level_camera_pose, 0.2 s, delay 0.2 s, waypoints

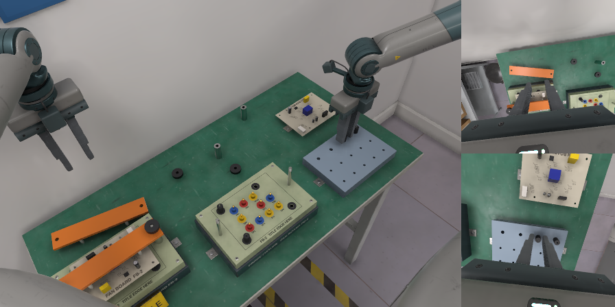R 263 767 681, 0 100 0, 79 0 61, 23. L -361 558 469, 0 100 0, 79 0 61, 35. Base. Camera 819, -6 77 64, 100 7 0
R566692420500600500579500561023 L410640367500600500579500561035 B500500500

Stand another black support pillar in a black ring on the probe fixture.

L410640367499600500579501561035 B500499500
